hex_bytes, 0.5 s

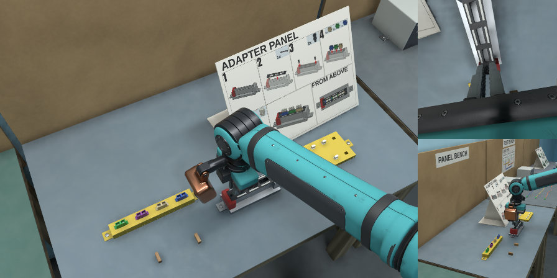R 63 888 478, 1 100 0, 46 0 -89, 9. Camera 965, 0 82 57, 100 0 0

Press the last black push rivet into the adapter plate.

7D981C82F800800800FFF
